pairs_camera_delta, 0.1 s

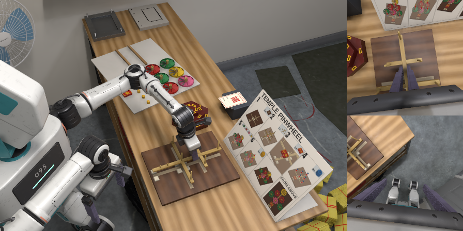R -202 264 1023, 1 69 73, -44 65 -62, 128. L 84 165 1350, 20 61 76, 37 68 -64, 13. Base. Camera 1160, 0 -69 -73

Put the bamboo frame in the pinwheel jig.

R: position x=+0 y=+0 z=+0 | L: position x=+0 y=+10 z=+11 rotation rx=-0.1 ry=+0.0 rz=+0.0 grip=-13 | base forward=+0 left=+0 turn_left=+0.0
